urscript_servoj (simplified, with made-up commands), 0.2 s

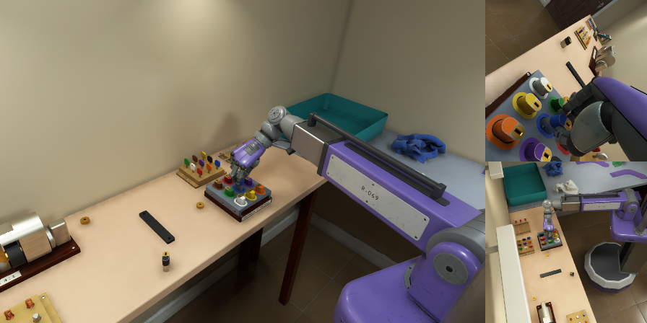R joints -8 90 105 42 -87 -111, 619 212 85, 23 14 -96, -39 92 4, 12, tips 15 34 121, 23 62 122, 6 61 122, -8 29 64, -17 31 56. Torso joints 644. Base. Camera -134 577 684, 76 -37 -54, -39 -92 8
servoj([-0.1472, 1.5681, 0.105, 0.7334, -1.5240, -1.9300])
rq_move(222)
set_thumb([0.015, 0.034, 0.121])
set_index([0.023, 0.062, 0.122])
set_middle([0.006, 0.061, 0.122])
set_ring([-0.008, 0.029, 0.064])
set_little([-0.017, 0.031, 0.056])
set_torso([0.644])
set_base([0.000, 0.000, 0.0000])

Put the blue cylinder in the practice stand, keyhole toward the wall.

servoj([-0.1472, 1.5478, 0.106, 0.7326, -1.5095, -1.9430])
rq_move(255)
set_thumb([0.015, 0.047, 0.117])
set_index([0.022, 0.056, 0.121])
set_middle([0.006, 0.054, 0.120])
set_little([-0.016, 0.031, 0.057])
